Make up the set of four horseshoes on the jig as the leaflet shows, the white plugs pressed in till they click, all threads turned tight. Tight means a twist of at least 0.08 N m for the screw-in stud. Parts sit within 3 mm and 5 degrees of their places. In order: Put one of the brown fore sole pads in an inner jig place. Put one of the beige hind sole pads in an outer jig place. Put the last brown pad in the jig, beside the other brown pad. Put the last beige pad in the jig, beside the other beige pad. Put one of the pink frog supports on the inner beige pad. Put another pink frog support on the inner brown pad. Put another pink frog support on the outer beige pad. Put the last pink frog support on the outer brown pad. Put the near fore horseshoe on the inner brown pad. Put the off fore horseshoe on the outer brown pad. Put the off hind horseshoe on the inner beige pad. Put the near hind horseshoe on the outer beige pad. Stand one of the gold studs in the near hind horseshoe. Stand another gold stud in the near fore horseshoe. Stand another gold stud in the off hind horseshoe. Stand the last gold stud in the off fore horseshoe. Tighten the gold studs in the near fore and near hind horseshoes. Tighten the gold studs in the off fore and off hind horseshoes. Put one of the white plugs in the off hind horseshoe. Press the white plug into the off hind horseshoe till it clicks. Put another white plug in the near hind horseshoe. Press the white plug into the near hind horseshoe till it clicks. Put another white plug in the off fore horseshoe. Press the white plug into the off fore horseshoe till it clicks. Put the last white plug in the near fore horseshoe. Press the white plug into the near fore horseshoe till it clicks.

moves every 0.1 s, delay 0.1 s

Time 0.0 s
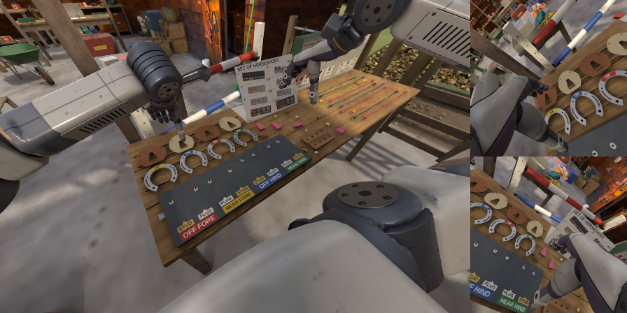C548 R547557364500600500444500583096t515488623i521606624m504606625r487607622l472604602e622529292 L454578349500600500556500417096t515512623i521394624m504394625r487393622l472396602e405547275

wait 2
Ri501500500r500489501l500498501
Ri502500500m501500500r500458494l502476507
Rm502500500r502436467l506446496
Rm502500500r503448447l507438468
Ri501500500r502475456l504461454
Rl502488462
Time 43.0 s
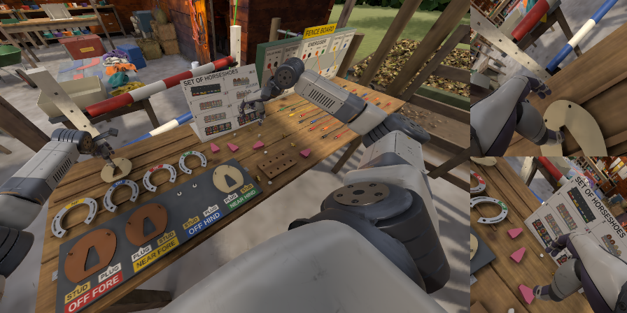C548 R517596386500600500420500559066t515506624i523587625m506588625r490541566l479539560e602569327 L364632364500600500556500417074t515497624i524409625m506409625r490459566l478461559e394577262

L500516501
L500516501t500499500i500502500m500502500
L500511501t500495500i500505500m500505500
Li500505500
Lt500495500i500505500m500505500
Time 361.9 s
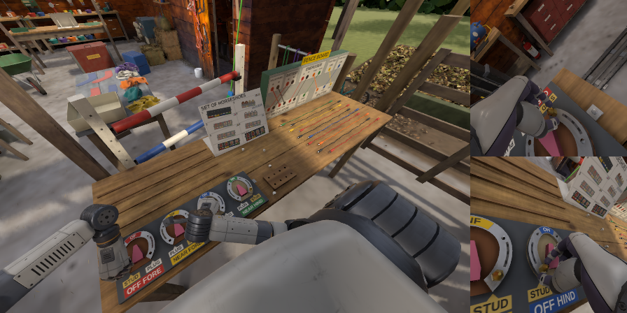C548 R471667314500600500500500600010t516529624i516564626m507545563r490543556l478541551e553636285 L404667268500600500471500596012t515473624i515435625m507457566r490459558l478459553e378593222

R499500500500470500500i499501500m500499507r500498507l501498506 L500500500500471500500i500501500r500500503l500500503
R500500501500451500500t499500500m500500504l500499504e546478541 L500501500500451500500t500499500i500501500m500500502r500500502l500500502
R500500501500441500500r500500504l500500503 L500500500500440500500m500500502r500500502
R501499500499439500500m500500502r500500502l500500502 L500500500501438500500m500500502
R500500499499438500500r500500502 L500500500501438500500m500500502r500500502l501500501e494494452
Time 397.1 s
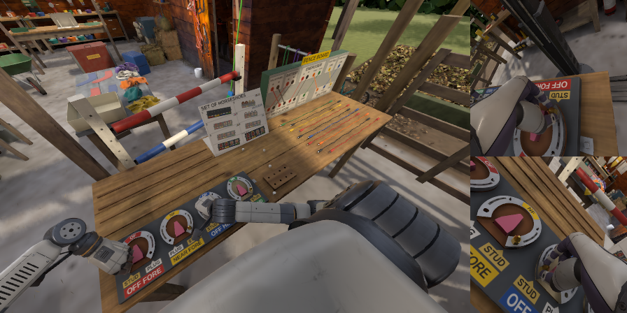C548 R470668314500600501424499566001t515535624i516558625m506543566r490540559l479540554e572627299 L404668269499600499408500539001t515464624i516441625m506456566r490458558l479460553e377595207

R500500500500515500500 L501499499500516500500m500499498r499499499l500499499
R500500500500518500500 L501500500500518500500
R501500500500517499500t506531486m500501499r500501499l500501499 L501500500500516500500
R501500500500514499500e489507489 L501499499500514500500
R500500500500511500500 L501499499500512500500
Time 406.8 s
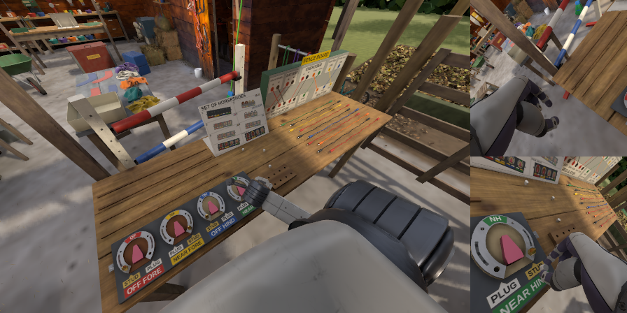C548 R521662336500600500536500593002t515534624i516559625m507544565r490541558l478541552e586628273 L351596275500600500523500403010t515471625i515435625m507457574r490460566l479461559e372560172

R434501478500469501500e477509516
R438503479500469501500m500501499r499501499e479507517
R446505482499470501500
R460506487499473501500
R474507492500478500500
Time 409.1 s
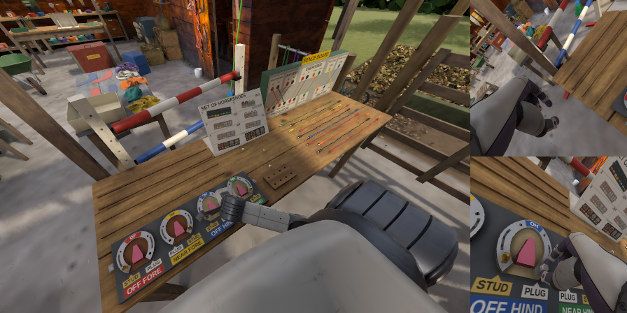C548 R487668324499600500468500595003t515534624i516559625m507545563r490542556l478541551e577631285 L351596275500600500523500403010t515471625i515435625m507457574r490460566l479461559e372560172

hold
hold
hold
Rt501504499i501496499
Rt500499500i500499500
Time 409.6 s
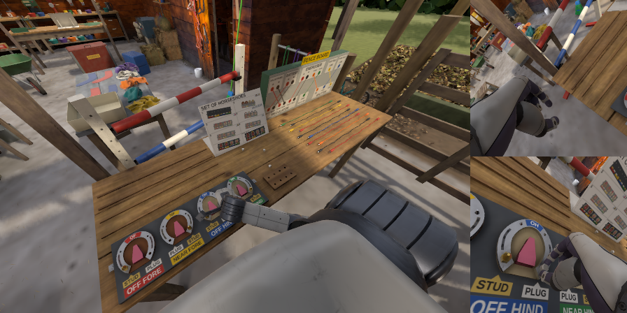C548 R487668325499600500468500595003t515534624i516559625m507545563r490542556l478541551e577631284 L351596275500600500523500403010t515471625i515435625m507457574r490460566l479461559e372560172

Rt500498500i500502500
Rt500496500i499504500
Ri499504500
R500500500
Ri500503500
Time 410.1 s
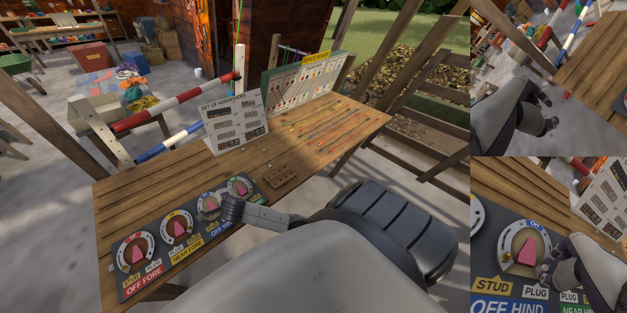C548 R487668324499600500468500595009t515530624i515563625m507545563r490542556l478541551e577631284 L351596275500600500523500403010t515471625i515435625m507457574r490460566l479461559e372560172

hold
R500498500
R499493500m500500502r500499501l500499501
R499490500500500499500t500499500m500499504r500500503l500500502
R499490501r500499503l500499503
R499493500i500499500m500498505r500499507l501498504
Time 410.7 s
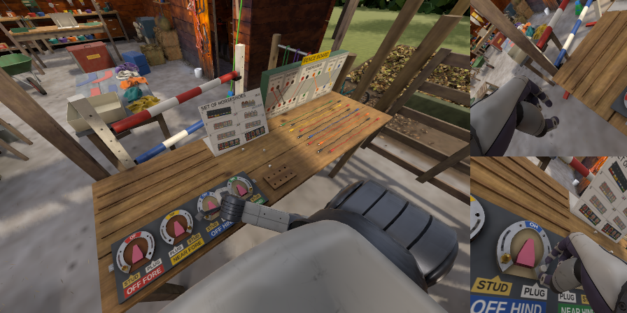C548 R486666324500600500468500595010t515530624i515565625m507545565r490542557l478541552e576631285 L351596275500600500523500403010t515471625i515435625m507457574r490460566l479461559e372560172

Rm499500503r500499505l501498505
R500499500
Rm500500502r500500502l501500503
Rt500505500i500495500m500500505r500500503l500500502
hold
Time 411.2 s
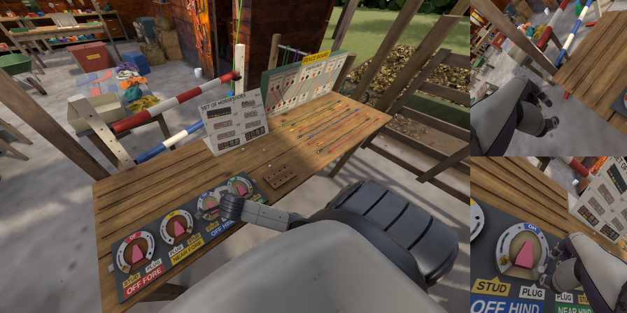C548 R486664325500600500468500595009t515530624i515564626m507543571r490541564l479539558e575631285 L351596275500600500523500403010t515471625i515435625m507457574r490460566l479461559e372560172

Rt500505500i500495500l500500501
Rt500505500i501494500
Rt500504500i501495500
Rt500504500i501494500
Rt500505500i501494500
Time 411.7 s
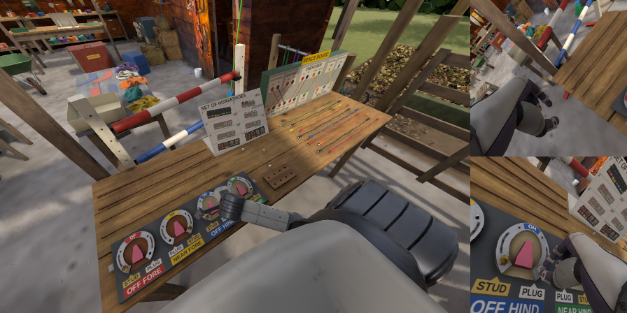C548 R486664325500600500468500595000t515537624i516556626m506544574r490541566l478539559e575631285 L351596275500600500523500403010t515471625i515435625m507457574r490460566l479461559e372560172

hold
Rt500505500
Rt500505498i500494498
Rt501514495i502485494m500500498r500500498l501501498
Rt500506498i501492498m500500497r500500497l501501497
Rt500504499i501495499m500500497
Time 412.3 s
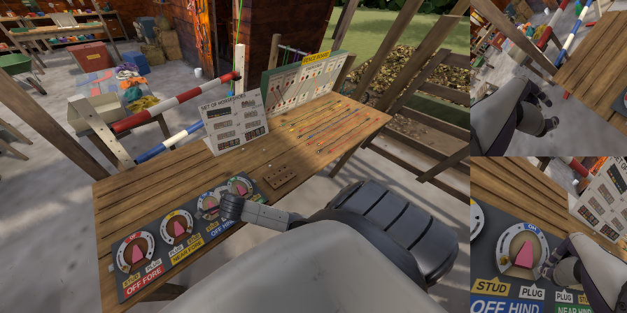C548 R486664325500600500468500595000t515541624i517551625m506544573r490541566l478539559e575631285 L351596275500600500523500403010t515471625i515435625m507457574r490460566l479461559e372560172

Rm500500497r500500497l500500498
R500503500m500500497r500500497l500500498
R500506500t501504498i501498499r500501498
R500508500t500503499i500499500m500500501r500500501l500500501
R500508500i500501500m500500503r500500502
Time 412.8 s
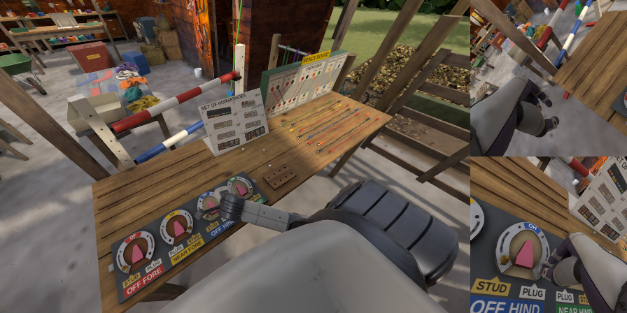C548 R486665325500600500468500595000t515539625i517550625m506544569r490541561l479540555e575631285 L351596275500600500523500403010t515471625i515435625m507457574r490460566l479461559e372560172

R500508499t500506498i500498499r500499503l500500503
R500511500t502514495i502490496m500500501r500500501l501500501
R500513500t503524491i504479490m500500498r500501498l501500499
R500515500t503518494i503484493m500500497r500500497l501501498
R501516499t502513496i501490496m500500497r500500497l500500498
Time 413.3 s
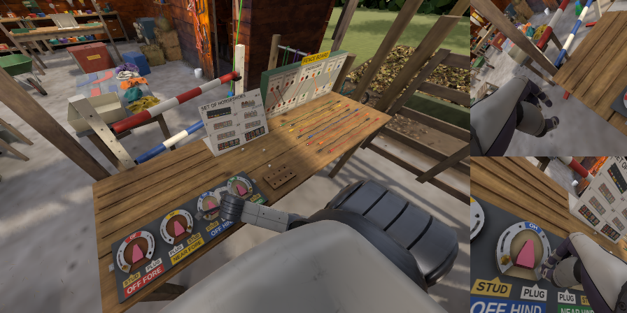C548 R486666326499600501468499595000t513540624i517549625m506544570r490541562l479540557e575631285 L351596275500600500523500403010t515471625i515435625m507457574r490460566l479461559e372560173

Rt503509498i501492497m500500499r500500499l500500499
Rm500500501
Rr500500501l500500501
hold
R501507500
R500493500499500500500t503510497i502489496
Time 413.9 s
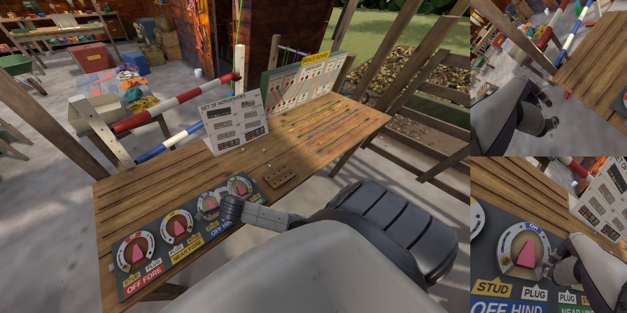C548 R486666326499600501468499595000t512542624i517551625m506544569r490541562l478540556e575631285 L351596275500600500523500403010t515471625i515435625m507457574r490460566l479461559e372560173

R500485500500500500500t503510497i502488496 L499500503
R500482500501500501500t503510497i502490497l501500499
R500487499t502508498i501493498
Rt502504499i500498499m500500501r500500501l501500501
Rt503509497i501493497l500500501
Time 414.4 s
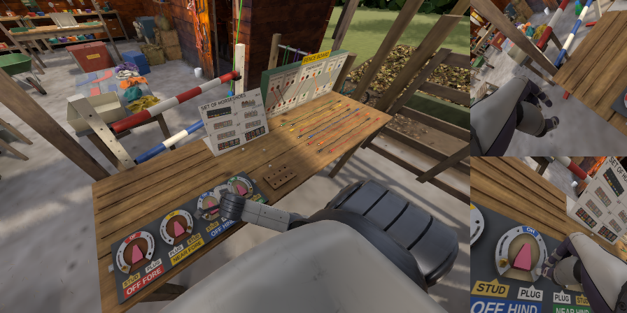C548 R486661324499600501467499595000t513541625i517550625m506544569r490541562l479540556e575631285 L351595275500600500523500403010t515471625i515435625m507457574r490460566l479461559e372560172

Rt502503499i500499500m500500502l500500502
Ri500501500m500500502r500500502
Rm500500503r500500502l500499502
Rt501506498i500498499
Rt501503499i500501500r500500501e495505486
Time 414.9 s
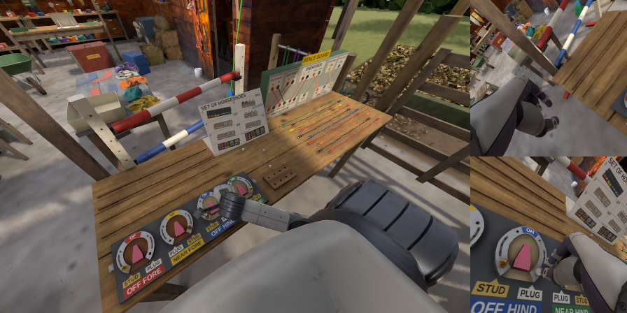C548 R486661324499600501468499595000t514540625i517550625m506544572r490541564l479540558e575631285 L351595275500600500523500403010t515471625i515435625m507457574r490460566l479461559e372560172

Rr500500501e490509471 Le500496500
Rl500500501e486511462
Rm500500501r500500501e485509463
hold
Re494502488
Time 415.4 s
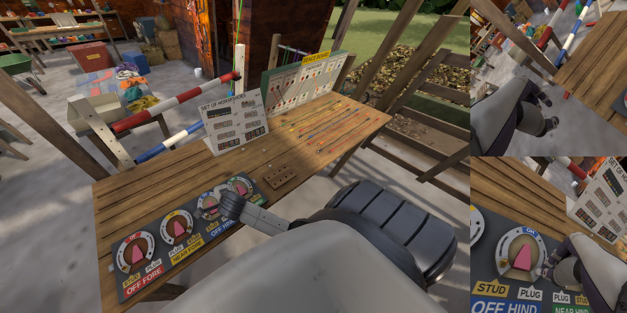C548 R486661325499600501467499595000t513539625i517550625m506544574r490541566l478539559e569635271 L351596275500600500523500403010t515471625i515435625m507457574r490460566l479461559e372559172

hold
hold
Rt501503499
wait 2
R501499501500498500500t502501500i500504501
R503497504500495500500t501495500i499510502
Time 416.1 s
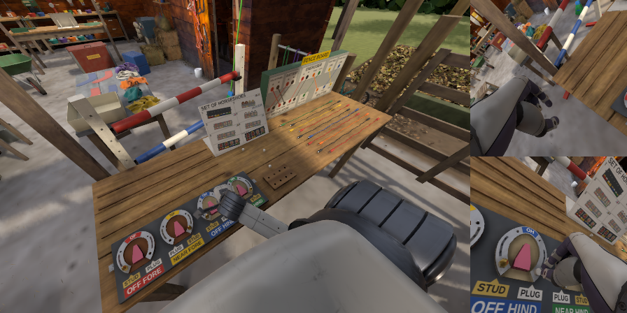C548 R486661325499600501468499595000t513539625i517550625m506544574r490541566l478539560e569635270 L351596275500600500523500403010t515471625i515435625m507457574r490460566l479461559e372559172

R510494510500489500500t501489499i498520502
R518493518500482500500t501488499i498519501
R529493528500476500500i499511499
R539495539500474500500i499503498
R546496545499474500500t500499500
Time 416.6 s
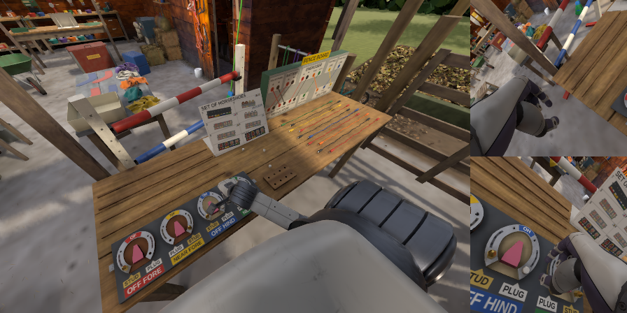C548 R492659331499600501448499585013t515527624i516568627m506544574r490541566l478539560e581630280 L351596275500600500523500403010t515471625i515435625m507457574r490460566l479461559e372559172

R549497548499475500500
R549499548499477500500
R548501548500479500500
R548503548500480500500
R548504548500480500500e515449529
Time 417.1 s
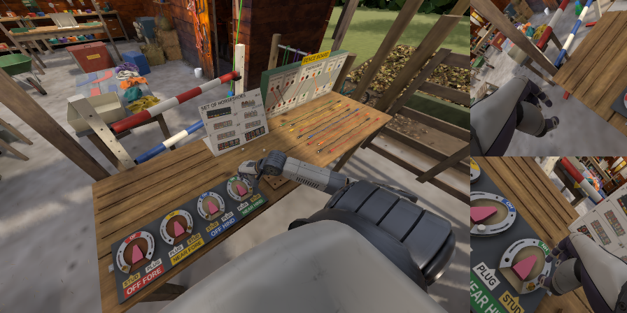C548 R515658353500600500418500557014t515526624i515567625m506544574r490541566l478539560e607601300 L351596275500600500523500403010t515471625i515435625m507457574r490460566l479461559e372559172

R548506548500479500500e504470521
R547508547500478500500e494496513
R544511544500477500500
R542514542500475500500
R536516535500475500500
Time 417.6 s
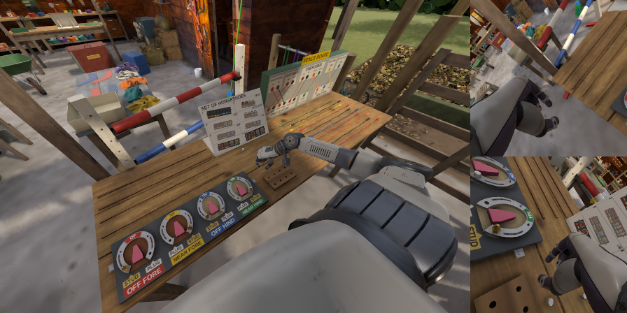C548 R540662378500600500402500522014t515526624i515567625m506544574r490541566l478539560e605592312 L351596275500600500523500403010t515471625i515435625m507457574r490460566l479461559e372559172

R525516525500477500500
R516516515500483500500
R509514508500490499500
R505510503
R502505501
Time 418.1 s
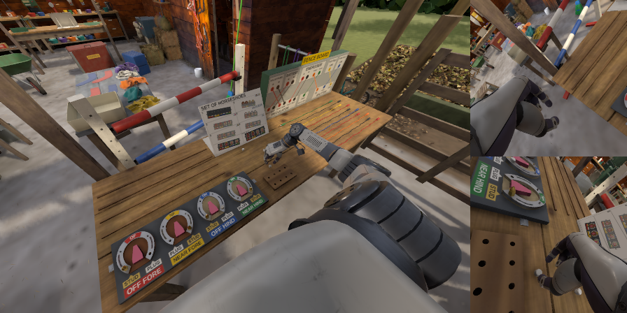C548 R550669388500600500400500493014t515526624i515567625m506544574r490541566l478539560e594599319 L351596275500600500523500403010t515471625i515435625m507457574r490460566l479461559e372559172

hold
R500501500500500500500
hold
hold
R500505501
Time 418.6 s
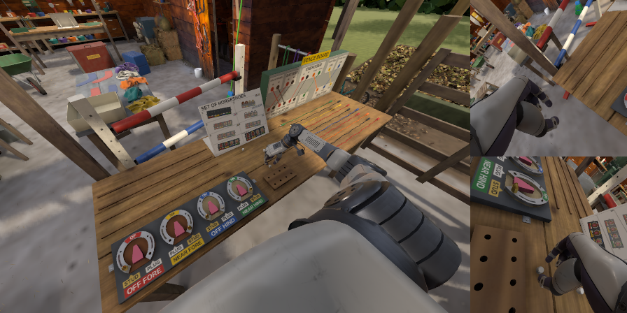C548 R550670388500600500400500493014t515526624i515567625m506544574r490541566l478539560e594599319 L351596275500600500523500403010t515471625i515435625m507457574r490460566l479461559e372559172

R500511501
R499513500
R499511500t500504500i500496500
R500506500
Rt500504500i500496500
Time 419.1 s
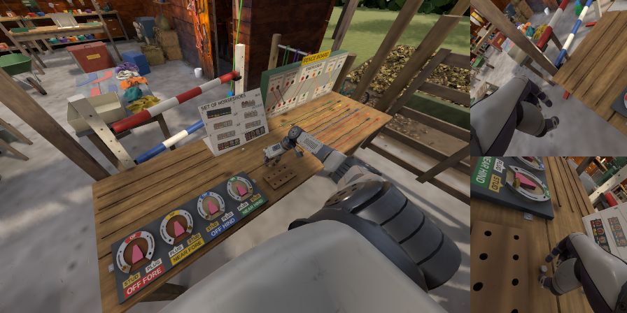C548 R550674388500600500400500493012t515528624i515566625m506544574r490541566l478539560e591601319 L351596275500600500523500403010t515471625i515435625m507457574r490460566l479461559e372559172

Rt500504500i500496500
R500500500i500496500
Rt500503500i500496500
Rt500503500i501496500
Rt500502500i500499500
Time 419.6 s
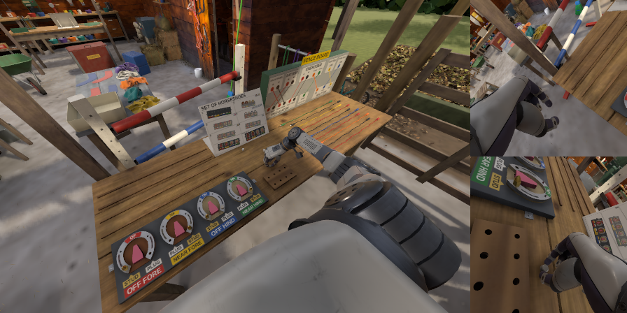C548 R550675388500600500400500493004t515532624i515561626m506544574r490541566l478539560e591601319 L351596275500600500523500403010t515471625i515435625m507457574r490460566l479461559e372559172

Rt500503499i500496499m500500499
Rt501507498i501492497m500500497r500500497l501501498
R500499500t501508498i502491497
R500494500t501509498i502491497m500500497l501501497
R500487500i501492498m500500497r500500497
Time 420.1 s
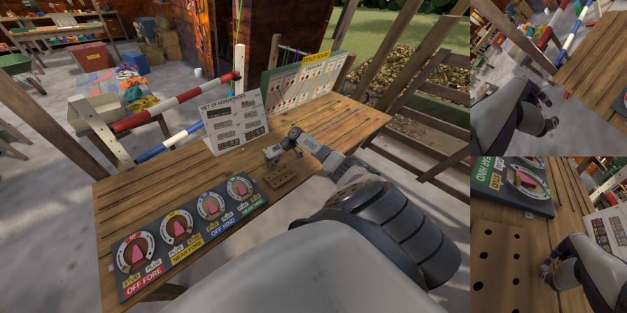C548 R550674388500600500400500493003t515533624i516559625m506544572r490541563l479540558e592601319 L351596275500600500523500403010t515471625i515435625m507457574r490460566l479461559e372559172

R497479497500501500500m500500497l500500498
R492474491500503500500m500500497r500500497l500500498
R482471480500505500500
R472472468500506500500m500500497r500500497l500501498e531478484
R463478458500506501500
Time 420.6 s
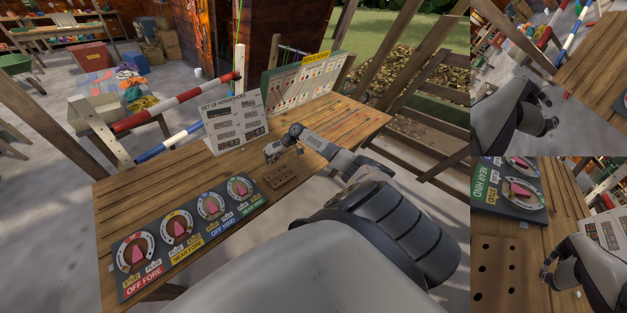C548 R547665385500600500400500497003t515534624i516559626m506544568r490540560l479540555e599596316 L351596275500600500523500403010t515471625i515435625m507457574r490460566l479461559e372559172

R458483453500506501500m500500497r500501497l500501498
R456489451500505501500
R455493451500505501500m500500497l500501498
R455499450499505500500m500501498r499501499
R456502451499506500500
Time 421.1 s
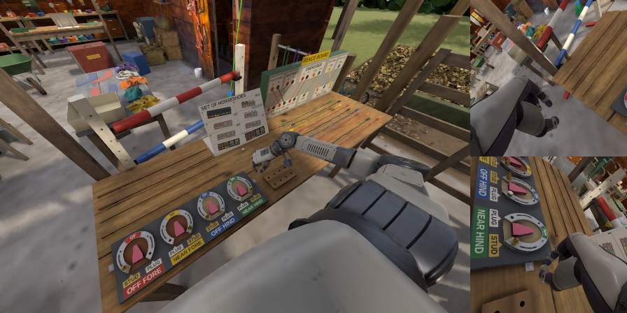C548 R528657363500600501400500506003t515534624i516559626m507544564r491541557l478541552e609588310 L351596275500600500523500403010t515471625i515435625m507457574r490460566l479461559e372559172

R457506453500506501500
R460509456500506501500
R467513463500506501500
R476515473500506500500
R486516484
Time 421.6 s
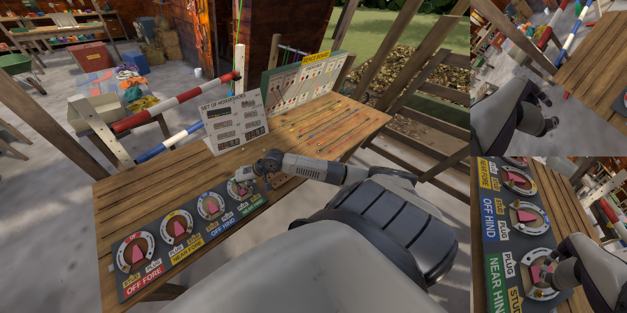C548 R507661340500600501401500516003t515534624i516559626m507545563r490542556l478542551e605600305 L351596275500600500523500403010t515471625i515435625m507457574r490460566l479461559e372559172

R493513492
R498508497
hold
R500501500
hold
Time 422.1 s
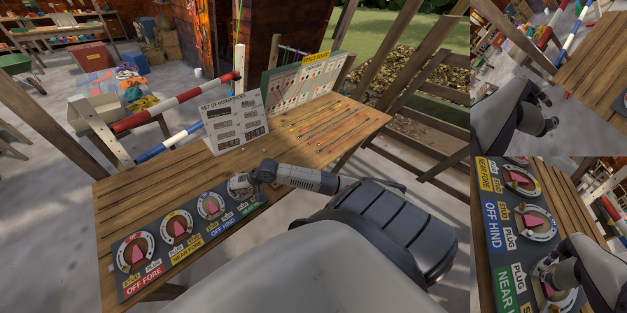C548 R504665337500600501402500519003t515534624i516559626m507545563r490542556l478542551e603603304 L351595275500600500523500403010t515471625i515435625m507457574r490460566l479461559e372559172

hold
R499500500
hold
R499502500
R499503500
R500504500
R500504500
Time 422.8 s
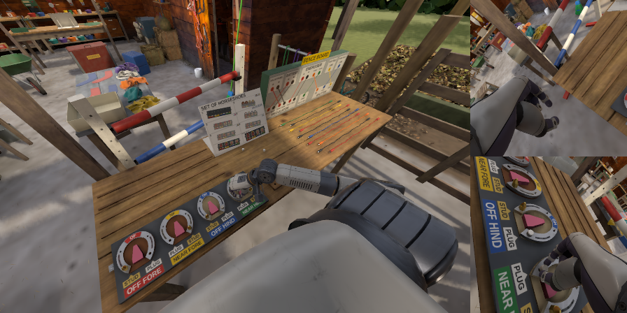C548 R504666337500600500402500519003t515534624i516559626m507545563r490542556l478542551e602604303 L351596275500600500523500403010t515471625i515435625m507457574r490460566l479461559e372559172

R500504500
R500504500
R500503500
hold
R500501500
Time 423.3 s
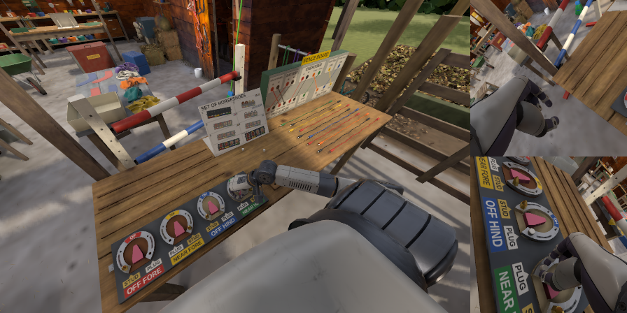C548 R504668337500600501402500519003t516534624i516559626m507545563r490542556l478542551e602605303 L351596275500600500523500403010t515471625i515435625m507457574r490460566l479461559e372559172

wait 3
Rt500506498i501494498r500501500
Rt500502499i500498499
Rt500499500i500501500r500499500
Rt500497500i500503500r500499500
Rt500495500i499505500
hold
Rt500498500m500499503r500499502l500499502
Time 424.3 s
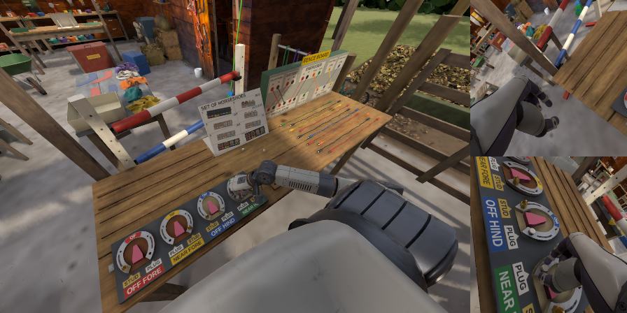C548 R504668337500600501402500519010t515529624i515564626m507545563r490542556l478542551e602605303 L351596275500600500523500403010t515471625i515435625m507457574r490460566l479461559e372559172

Ri500501500r500499504l501498503
R500499500m500499507l501498506
R500496500m500500505r500500506l500500504
R500492500m500500503r500500505l500500503
R499491500499501500500m500500502r500500504l500500502
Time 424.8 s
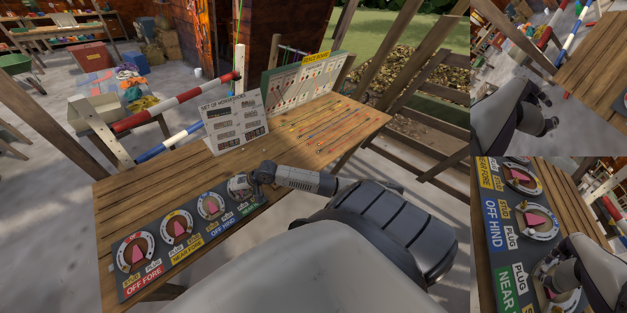C548 R504667337500600501402500519011t515529624i515565626m507544570r490540562l478540557e602605303 L351596275500600500523500403010t515471625i515435625m507457574r490460566l479461559e372559172

R499492500m499500502
R499495500r500500502
Rm500500502l500500501
Rm500500502
Rt500505500i501494500m500500503l501499501
hold
